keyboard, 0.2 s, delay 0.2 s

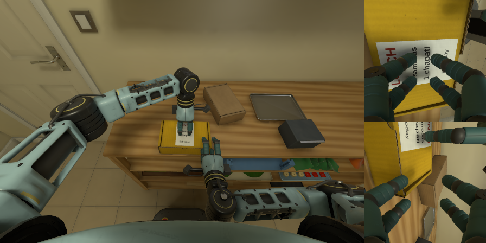R 96 491 236, 2 39 92, 1 -92 39, 42, tips 18 -29 131, 19 29 131, -19 29 131, -19 -29 131. L 11 510 317, 0 97 -23, -3 -23 -97, 17, tips 18 14 131, 19 -19 133, -19 -20 132, -19 14 131. Base. Head 0 54. Camera 1461, 0 81 58, 100 0 0

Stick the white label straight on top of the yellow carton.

L> f4 s1 x4
